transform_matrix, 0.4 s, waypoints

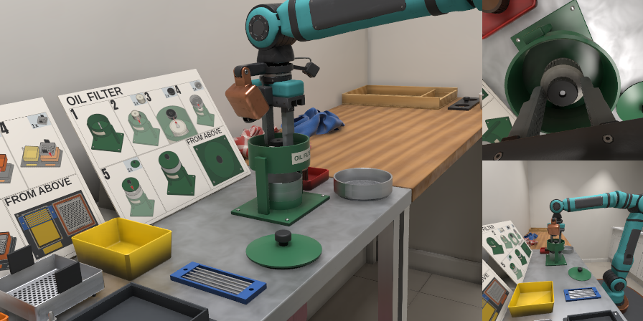R 541 -46 144, 0 0 -100, -97 25 0, 43. Camera -23 837 401, 58 -77 -27, -81 -58 -6
matrix: -0.251 -0.968 0.000 0.541 -0.968 0.251 -0.002 -0.046 0.002 -0.001 -1.000 0.144; gripper: 0.043

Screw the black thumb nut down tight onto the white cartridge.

matrix: 0.707 -0.707 0.001 0.541 -0.707 -0.707 -0.001 -0.046 0.001 0.000 -1.000 0.144
